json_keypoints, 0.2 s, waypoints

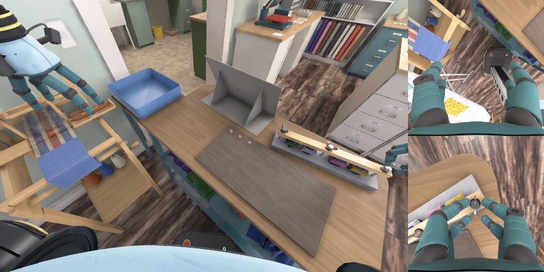R 430 -649 120, 0 0 -100, -82 -58 0, 18, tips 18 -17 131, 19 17 131, -19 17 131, -19 -17 131. L 362 359 363, 0 0 -100, 0 -100 0, 112, tips 19 66 131, 19 -66 131, -19 -66 131, -19 66 131. Base. Camera 128 7 577, 62 7 -78, 11 -99 0
{"right": {"points": [429.8, -648.4, 240.2, 445.1, -638.0, 120.1, 414.3, -659.9, 120.3], "thumb": [18.4, -17.1, 131.3], "index": [18.6, 16.8, 130.8], "middle": [-18.6, 17.2, 131.4], "ring": [-18.6, -16.8, 131.0]}, "left": {"points": [362.3, 358.7, 483.4, 362.3, 292.9, 363.4, 362.3, 424.6, 363.5], "thumb": [18.6, 66.1, 131.0], "index": [18.6, -66.1, 131.0], "middle": [-18.6, -66.1, 131.0], "ring": [-18.6, 66.1, 131.0]}, "base": [0.0, 0.0, 0.000]}

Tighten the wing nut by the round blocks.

{"right": {"points": [432.0, -648.2, 225.7, 446.6, -638.2, 105.6, 417.0, -658.9, 105.7], "thumb": [18.4, -14.1, 131.3], "index": [18.6, 15.0, 130.9], "middle": [-18.6, 14.2, 131.4], "ring": [-18.6, -14.4, 131.1]}, "left": {"points": [362.3, 358.6, 483.4, 362.5, 292.8, 363.4, 362.4, 424.5, 363.4]}}
